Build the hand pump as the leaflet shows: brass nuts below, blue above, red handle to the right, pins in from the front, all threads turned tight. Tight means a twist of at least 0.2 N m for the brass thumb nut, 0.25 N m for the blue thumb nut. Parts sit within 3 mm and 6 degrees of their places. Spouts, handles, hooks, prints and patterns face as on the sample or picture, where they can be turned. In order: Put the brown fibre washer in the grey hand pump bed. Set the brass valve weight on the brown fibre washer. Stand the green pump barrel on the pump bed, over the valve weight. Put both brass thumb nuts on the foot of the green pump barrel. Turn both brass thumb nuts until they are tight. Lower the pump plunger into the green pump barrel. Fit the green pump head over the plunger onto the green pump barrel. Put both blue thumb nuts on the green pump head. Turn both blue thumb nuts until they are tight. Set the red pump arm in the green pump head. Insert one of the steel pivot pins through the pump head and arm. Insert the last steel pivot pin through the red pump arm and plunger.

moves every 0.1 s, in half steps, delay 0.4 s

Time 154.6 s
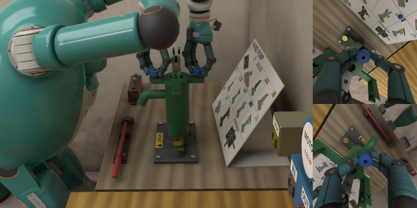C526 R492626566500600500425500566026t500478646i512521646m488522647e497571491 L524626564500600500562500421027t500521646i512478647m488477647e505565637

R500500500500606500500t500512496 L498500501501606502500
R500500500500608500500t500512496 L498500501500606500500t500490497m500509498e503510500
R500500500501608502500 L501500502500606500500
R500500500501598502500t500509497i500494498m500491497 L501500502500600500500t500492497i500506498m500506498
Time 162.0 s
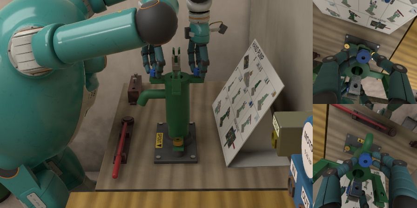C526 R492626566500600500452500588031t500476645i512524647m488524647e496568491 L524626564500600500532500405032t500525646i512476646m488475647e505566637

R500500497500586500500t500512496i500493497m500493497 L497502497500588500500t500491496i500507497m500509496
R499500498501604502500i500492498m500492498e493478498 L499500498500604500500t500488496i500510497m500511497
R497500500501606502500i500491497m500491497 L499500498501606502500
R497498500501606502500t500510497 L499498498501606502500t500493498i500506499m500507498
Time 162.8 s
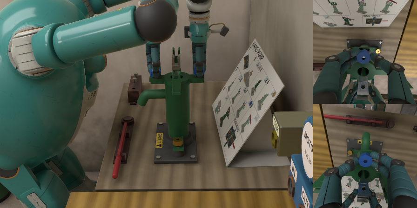C526 R492626566500600500499500600024t500479645i512520646m488520646e496566491 L524626564500600500483500401023t500519645i512480646m488478647e506568637

R500498500500518500500t500499500i500501500m500501500 Lt500500499i500499500m500499500
R500498500500496500500t500498500i500502500m500502500 L501500502500496500500t500501500i500497500m500497500
R500500500500484500500t500497500i500503500m500503500 L501500502499484498500t500502500i500496500m500496500
R500500500500450500500t500497500e501504502 L500500500500450500500t500503500i500495500m500495500
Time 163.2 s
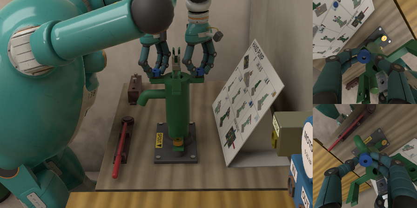C526 R491626566500600500567500575024t500479645i512521646m488520646e494562491 L523626564500600500421500438024t500521645i512481646m488478647e507571637

R500500500500414500500t500498500 L502500499500416500500m500498500
R502500499499400498500i500502500m500502500 L502500499500400500500t500502500
R502500499499396498500i500501500m500502500 L502500499499394498500t500502500e496482498
R500500500500394500500t500499500i500501500 L502498499499394498500i500499500
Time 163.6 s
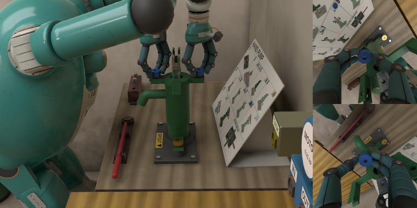C526 R491626566500600500561500579029t500476645i512523646m488522646e494562491 L524626564500600500426500432030t500523645i512478646m488475647e507571637

R501500502500394500500t500503500i500496500m500496500e506518501 L500498500500396500500t500496500i500504500m500504500
R503500500499396498500t500504500i500495500 L501500502500394500500m500505500
R503500500499404498500 L501500502500402500500m500505500
R500502500500442500500t500504500i500495500m500496500 L500500500500444500500t500496500i500499500m500501500
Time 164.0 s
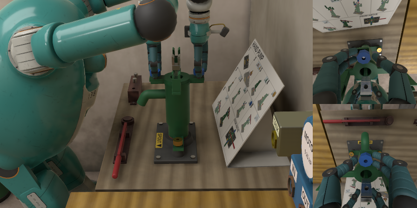C526 R492626566500600500490500599033t500475645i512525647m488525646e496566491 L524626564500600500493500400034t500526645i512475646m488474647e506568637

R500500500500492500500t500502500i500498500m500499500 L499500498500492500500t500499500i500501500m500502499
R499500498500546500500t500507498i500495499m500496499 L497500497500546500500t500495498i500504499m500506498
R497502500500586500500t500511496i500492497m500492497e494478499 L497500497500586500500t500491497i500508498m500510497e502506499
R497500500501604502500t500512496i500492497m500491497 L499500498500604500500t500489496i500510497m500511497
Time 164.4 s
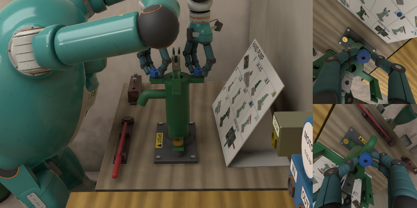C526 R492626566500600500427500568027t500477645i512521647m488521646e497570491 L524626564500600500561500420027t500522645i512478646m488476647e505566637

R498500501501606502500 L497500500500606500500
R500500500501606502500t500509497i500494498m500493498 L498500501501606502500t500489496m500511497
R500500500500606500500e492474496 L498500501501606502500
R498500501500606500500 L498500501500606500500t500488496
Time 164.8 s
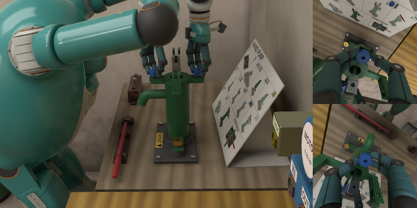C526 R492626566500600500460500592024t500478645i512519646m488520646e496568491 L524626564500600500524500403024t500520645i512479646m488477646e505566637

R498498501500600500500m500492498 L500500503500600500500
R500498500501562502500m500493498 L501500502500562500500
R500500500500522500500 L501500502500522500500
R500500500500504500500
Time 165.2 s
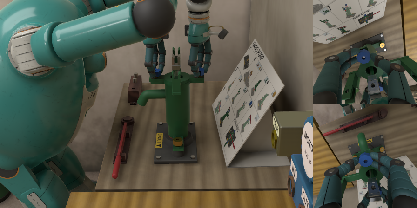C526 R491626566500600500538500593024t500479645i512520646m488520646e495564491 L523626563500600500447500415024t500520645i512480646m488478646e506570637

hold
Rt500506498i500496499m500494499 Lt500491497i500506499m500507498
R500500500500498500500t500502500i500498500m500498500 L501500502500496500500t500497499i500502499m500502499
R500500500500496500500t500499500i500501500m500501500 Lt500501500i500499500m500499500
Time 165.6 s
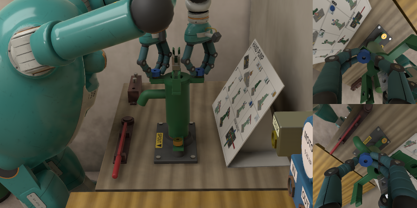C526 R491626566500600500570500572024t500479645i512520646m488521646e494561492 L523626564500600500419500442024t500520645i512481646m488479646e507572637

R500500500500494500500t500498500i500502500m500502500 L501500502502494499500t500502500i500498500m500498500
R500500500500484500500t500497500i500503500m500503500 L503500500502484499500t500503500i500496500m500497500
R502500499500450500500t500497500i500503500m500503500e502506499 L502500499500450500500t500503500i500496500m500496500
R502500499499414498500 L502500499500414500500m500498500e496484498
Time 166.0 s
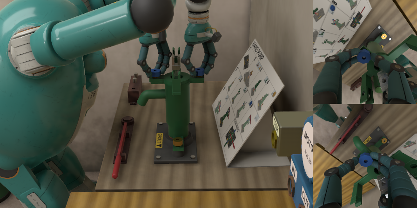C526 R491626566500600500569500572025t500478645i512520647m488521647e494561491 L523626564500600500419500441025t500521645i512480646m488478646e507572637

R502500499499400498500i500503500m500502500 L502500499499398498500t500502500
R500500500500396500500t500499500 L500498500499396498500t500502500i500498500
R501500502500394500500 L500500500500396500500
R503500500499394498500t500504500i500495500m500495500e506518501 L502500499500394500500t500496500i500503500m500504500
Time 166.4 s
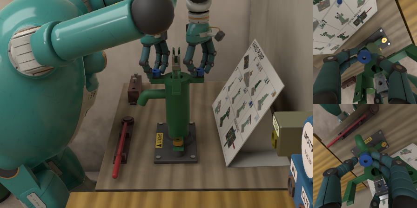C526 R491626566500600500547500588032t500475645i512523647m488524647e494562491 L524626564500600500438500421032t500524645i512477646m488475646e507571637

R503500500499396498500 L500500500499394498500m500505500
R500500500500404500500t500505500m500495500 L501500502499402498500
R498502501500442500500t500505500i500495500m500499500 L500500500500444500500t500495500i500499500m500502500
R500500500500492500500t500502499i500498499m500498499 L500500497500492500500t500498499i500501500m500502499
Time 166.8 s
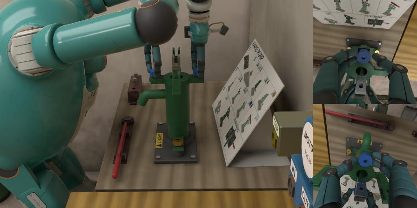C526 R492626566500600500470500595034t500474645i512526647m488525647e496567491 L524626564500600500512500401035t500526645i512475646m488474647e506568637

R500500500500546500500t500506498i500495498m500495498 L497500497500546500500t500494498i500504499m500506498e500500500
R499500498500586500500t500511496i500492497m500490497e493474501 L499500498500586500500t500491496i500508498m500511497
R499500498500604500500t500513496i500491497m500489497 L499500498501604502500t500489496i500509497m500511497
R497500500501606502500 L497500500501606502500i500509498m500511497
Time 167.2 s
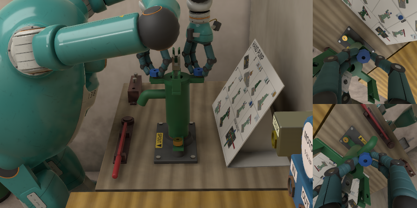C526 R492626566500600500425500567026t500478646i512520647m488521647e497571491 L524626564500600500562500421027t500521645i512477646m488476647e505566637

R497500500501606502500t500512496i500491497 L498498501500606500500t500489496
R497500500501606502500e491474502 L498498501500606500500t500493498i500505499m500508498
R498498501501606502500m500489497 L498500501501606502500i500504499m500507498
R498498501500600500500t500509497i500493498m500492498 L501500502501600502500t500494498i500503499m500505499
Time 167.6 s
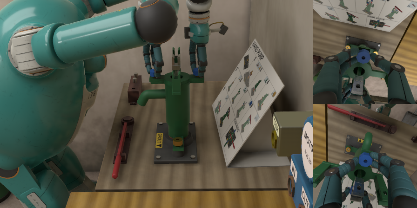C526 R492626566500600500479500598024t500479645i512519646m488521646e496567491 L524626564500600500503500400024t500520644i512479646m488478646e506567636

R500500500500560500500t500503499i500498499m500497499 L501500502500560500500t500498500i500501500m500502500
Rt500499500i500501500m500501500 Lt500500499i500499500m500499500
R500500500500498500500t500498500i500502500m500502500 L501500502500498500500t500501500i500498500m500498500
R500500500500484500500t500497500i500503500m500503500 L503500500500484500500t500502500i500496500m500496500
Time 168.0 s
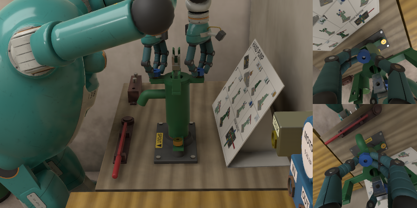C526 R491626566500600500555500583023t500479645i512519646m488521647e494562491 L523626564500600500431500427025t500521645i512480646m488478646e507571637

R500500500500450500500t500496500i500503500m500503500 L503500500500450500500t500502500
R502500499500414500500t500497500i500503500 L502500499500414500500m500498500e496482498
R502500499500398500500e506520498 L502500499500398500500
R502500499499396498500t500499500i500502500 L500498500499396498500t500502500i500499500
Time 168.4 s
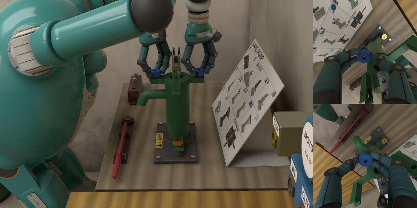C526 R491626566500600500567500575027t500477645i512521646m488523647e494561491 L523626564500600500421500438028t500523645i512479646m488477647e507572637

R501500502499396498500 L500498500499396498500i500499500
R501500502499394498500t500504500i500496500m500495500e505516503 L500500500500394500500t500496500i500503500m500504500
R503500500500394500500i500495500 L502502499500394500500t500496500i500504500m500505500
R500500500500404500500t500505500m500495500 L502500499500404500500t500496500m500505500
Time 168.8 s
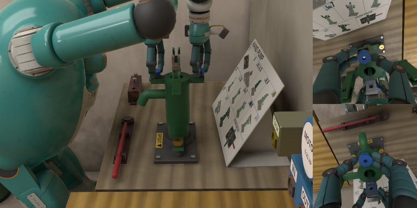C526 R492626566500600500510500600033t500474645i512524647m488525647e495565491 L524626564500600500473500404032t500524645i512476646m488475647e506569637

R500502500500444500500t500504500i500495500m500495500 L500500500500444500500t500496500i500499500m500500499
R500500500499492498500t500501500i500499500m500499500 L499500498500492500500t500498500i500501500m500503499
R499500498500546500500t500505498i500496498m500496498 L497500497500546500500t500493498i500505499m500507498
R499500498500586500500t500510496i500493497m500492497e494480499 L497500497500586500500t500489496i500510497m500512497
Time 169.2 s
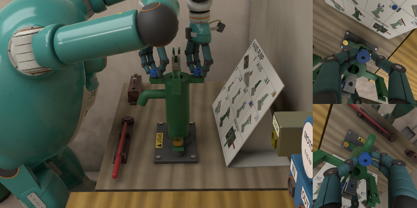C526 R492626566500600500436500577028t500477645i512522647m488522647e497569491 L524626564500600500549500413028t500522645i512477646m488476647e505566637

R499500498500602500500t500509497i500494498 L499500498500604500500i500511497
R499500498501606502500 L500500500500606500500t500489496i500511497m500511497
R497498500501608502500e493476501 L500500500500606500500
R497498500501608502500 L500500500501606502500
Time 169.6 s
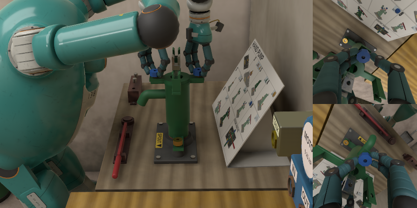C526 R492626566500600500443500582025t500478645i512520646m488521647e497570491 L524626564500600500542500409025t500520645i512477646m488477647e505566636

R497498500501606502500t500508497i500493498 L500500500501606502500e501508502
R497498500501598502500t500507498i500495499m500494499 L501500502500600500500t500491497i500507498m500508498
R498500501500560500500t500502499i500498499m500498499 L501500502500560500500t500497499i500502499m500503499
R500500500500518500500t500499500i500501500m500501500 Lt500501500i500499500m500499500
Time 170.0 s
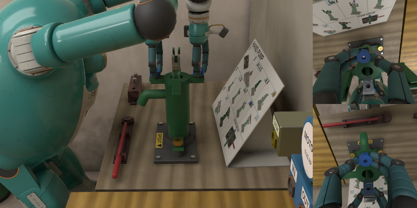C526 R492626566500600500519500598024t500479645i512520646m488520646e495565491 L523626564500600500464500407024t500520645i512479646m488479646e506569637

R500498500500496500500t500497500i500502500m500502500 L503500500500496500500t500502500i500497500m500497500
R500498500500484500500t500496500i500503500m500503500 L503500500500484500500t500503500i500496500m500496500
R500500500500450500500i500503500m500503500 L503500500499450498500i500496500m500496500
R500500500500416500500e504514499 L502500499499414498500t500502500i500498500
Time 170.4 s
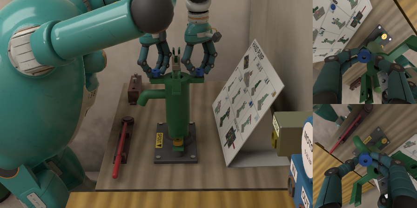C526 R491626566500600500569500573025t500479645i512520646m488521647e494562491 L523626564500600500420500440025t500521645i512479646m488479646e507571637

R502500499499398498500i500502500m500502500 L502500499500398500500m500499500
R502500499499394498500t500499500 L502498499500396500500t500502500
R502502499500396500500i500501500 L500500500500396500500
R503500500500396500500t500503501i500496500m500495500e506516501 L501500502500394500500t500496500i500503500m500504500e494482499
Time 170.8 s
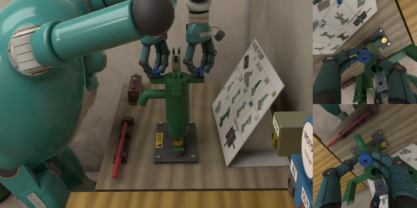C526 R491626566500600500547500588032t500475645i512524646m488524647e495563491 L524626564500600500438500421032t500524645i512475646m488475647e507571637

R501500502499394498500i500495500 L500500500500394500500i500504500m500505500
R501500502499402498500t500504500m500495500 L500500500499404498500t500495500m500505500
R500500500500444500500t500505500i500495500m500495500 L500500500499444498500t500495500i500504501m500501500
R500500500500492500500t500503499i500498499m500498499 L500500497500492500500t500499499i500500501m500502499
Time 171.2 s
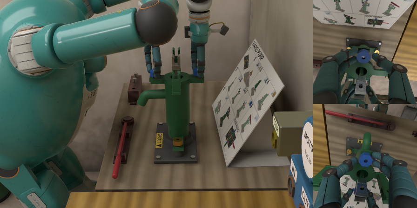C526 R492626566500600500471499596034t500474645i512525646m488525647e496568491 L524626564500600500512500401034t500526645i512475646m488474647e506568637

R499500498500546500500t500507498i500495499m500496499 L500500497501546502500t500495498i500503499m500506498
R499500498500586500500t500510496i500492497m500493497e494478499 L499500498501586502500t500491496i500507497m500511497
R499500498500604500500i500493498 L499500498500602500500t500489496i500510496m500512496
R497500500501606502500 L499500498500606500500t500489496i500510497
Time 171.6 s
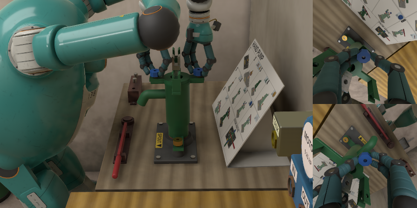C526 R492626566500600500426500567026t500478646i512521647m488520647e497571491 L524626564500600500562500421026t500521646i512479647m488476647e505565637

R497498500501606502500t500508497i500494498m500494498 L500500500500608500500t500491497i500508498m500510497e501506502
R497498500501606502500 L500498500500606500500t500489496m500511497
R497498500501608502500t500510497i500492498m500492498e490472500 L501498502500606500500
R498498501501600502500t500511496i500491497m500491497 L501500502500600500500
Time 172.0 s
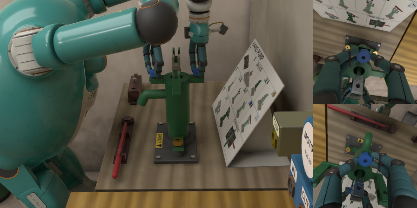C526 R492626566500600500479500598024t500479645i512521646m488520646e496568491 L524626564500600500504500400024t500519644i512479646m488478646e506568637

R498498501500562500500 L501498502500562500500m500510497
R498498501500522500500m500490497 L503498500500522500500
hold
hold
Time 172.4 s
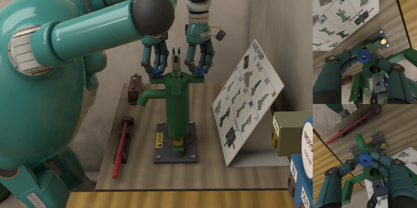C526 R491626566500600500556500583023t500480645i512521646m488520646e495563491 L523626564500600500431500428023t500519645i512480646m488478646e506570637

R500498500500498500500t500508497i500493498m500493498 L503500500500496500500t500491497i500506498m500507498
R500498500500494500500t500503499i500498499m500498499 L503500500500494500500t500497499i500502499m500503499
R500498500500492500500t500499500i500501500m500501500 L503498500500492500500t500501500i500499500m500499500
R500498500500484500500t500498500i500502500m500502500 L503498500502484499500t500502500i500498500m500498500
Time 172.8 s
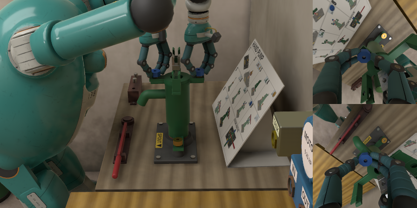C526 R491626566500600500570500571023t500480645i512520646m488520646e494561491 L523626564500600500419500442023t500520645i512480646m488478646e507571637

R500500500500450500500t500497500i500503500m500503500 L503500500500450497500t500503500i500496500m500496500
R500500500500414500500t500497500i500503500m500504500 L502500499499412498500
R500500500500398500500e506518498 L502500499500396500500t500502500m500498500
R500500500499396498500m500504500 L503500500500396500500
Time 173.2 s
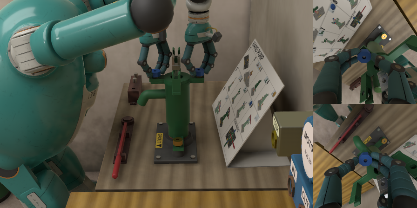C526 R491626566500600500567500575026t500478645i512522646m488521646e494561491 L523626564500600500421500439026t500521645i512480646m488477646e507571637

R502500499499396498500t500499500m500502500 L500500500499396498500t500502500i500499500e496484501
R503500500499394498500t500504500i500496500m500496500 L500498500499394498500t500497500i500503500m500504500
R501500502499394498500i500495500 L500498500500394500500t500496500m500505500
R500500500500404500500t500504500i500495500 L503502500500402500500
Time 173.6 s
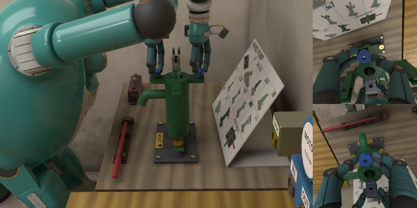C526 R492626566500600500510500600032t500475645i512525647m488524646e495565491 L524626563500600500473500404032t500524645i512476646m488474646e506570637

R501500502500444500500t500499500i500495500m500495500 L502500499500444500500t500496501i500504501m500500501
R501500502500492500500t500501500i500499500m500499500 L499500498500492500500t500499500i500500501m500502499
R500500500500546500500t500506498i500497499m500496499e496484501 L499500498500546500500t500496498i500503499m500506498
R502500499500586500500t500512496i500494498m500494498 L499502498500588500500t500492496i500507497m500510497
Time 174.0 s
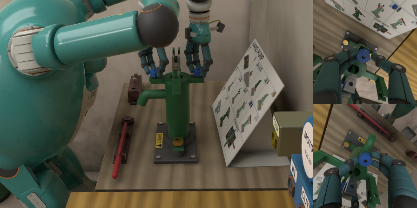C526 R492626566500600500436500577027t500477645i512522647m488522646e497570491 L524626564500600500549500413028t500522645i512478646m488476647e505566637

R500500500500604500500t500514495i500492497m500491497 L499500498500604500500t500489495i500509496m500510497
R500500500501606502500t500512496m500490497e493476498 L499500498501606502500t500490496i500508497e503512500
R500500500501606502500t500512496i500491497m500489497 L498500501501606502500t500489497i500509498m500510498
R500498500500606500500 L498498501500606500500i500508498
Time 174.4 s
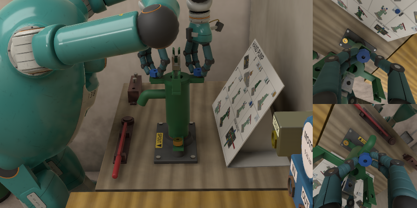C526 R492626566500600500443500582025t500478645i512520646m488521647e497570491 L524626564500600500542500409025t500520645i512479647m488477646e505566636

R500498500500608500500 L501500502500606500500
R500500500501600502500e490474498 L501500502501600502500
R500500500501562502500 L501500502501562502500
R500498500500522500500 L501500502500522500500
